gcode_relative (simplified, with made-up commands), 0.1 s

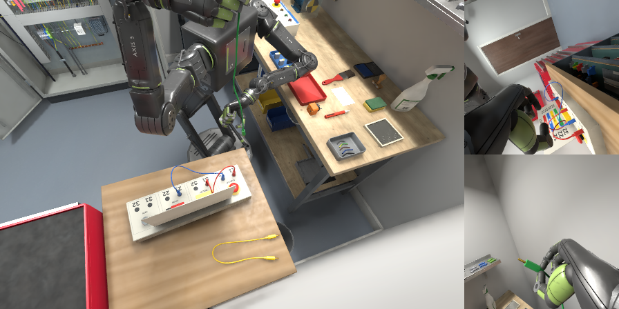R 299 -294 654, 48 77 -42, 86 -32 39, 0, tips 18 37 106, 19 55 108, 7 45 63, -10 42 56, -22 42 51. L 248 -232 127, 53 -79 -31, 83 55 2, 15, tips 18 -25 106, 17 -68 108, 6 -43 74, -10 -40 66, -22 -40 59. Base. Camera 556 -703 894, -27 42 -87, 81 59 4

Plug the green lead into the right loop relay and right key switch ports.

T1 G91 G1 X-2.4 Y3.6 Z-13.2 A-0.2 B-0.1 C0.2 S0.0
